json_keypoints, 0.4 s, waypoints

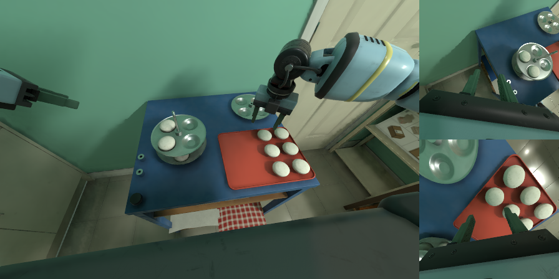R 525 -247 900, 0 0 -100, -56 -83 0, 66. L 548 318 1029, 48 -36 -80, -60 -80 0, 40. Base. Camera 204 -10 1255, 60 -8 -79, -13 -99 0
{"right": {"points": [524.3, -247.2, 1020.1, 548.5, -211.7, 900.2, 500.6, -282.6, 900.0]}, "left": {"points": [490.5, 361.2, 1125.5, 529.9, 294.2, 1029.2, 566.0, 342.2, 1029.4]}, "base": [0.0, 0.0, 0.000]}

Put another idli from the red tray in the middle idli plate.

{"right": {"points": [527.5, -275.6, 996.1, 553.3, -242.2, 875.9, 501.9, -310.6, 876.3]}, "left": {"points": [490.8, 360.9, 1125.2, 530.2, 294.0, 1028.9, 566.3, 342.0, 1029.1]}, "base": [-0.4, -0.4, 0.000]}
